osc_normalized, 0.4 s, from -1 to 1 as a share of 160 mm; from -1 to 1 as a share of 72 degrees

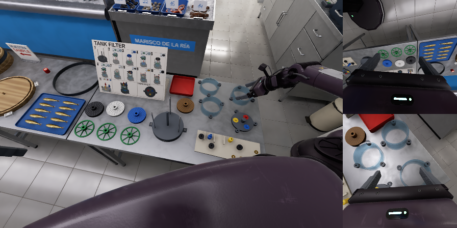R 496 -547 112, 48 31 -82, 53 -85 0, 110. L 386 379 332, 16 -15 -98, 67 74 0, 110. Base. Head -17 58. Camera 120 -21 710, 50 -15 -85, -29 -96 0

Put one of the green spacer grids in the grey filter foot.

[0.000, 0.000, 0.000, 0.000, 0.000, 0.000, -1.00, 0.155, -0.049, -0.267, 0.022, -0.137, -0.324, -1.00, 0.000, 0.000, 0.000, 0.000, 0.000]
